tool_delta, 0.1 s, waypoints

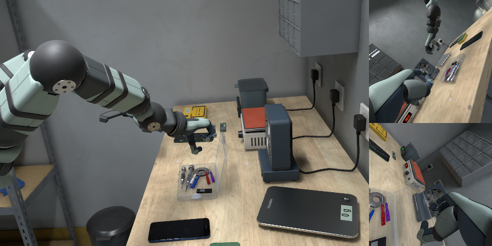R 14 428 919, 35 93 11, 74 -35 58, 20, tips 14 17 91, 14 62 92, 5 37 62, -8 34 55. L -159 467 1139, 39 88 -27, -73 47 49, 0, tips 27 -65 79, 24 -92 102, 4 -33 54, -8 -32 50. Camera 565, -4 36 93, 99 11 0

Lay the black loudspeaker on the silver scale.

R511483498507506474498t500501500i500498500m500499500r500500500 L500500500500499499500t501500500i500500501m500500500r500501501
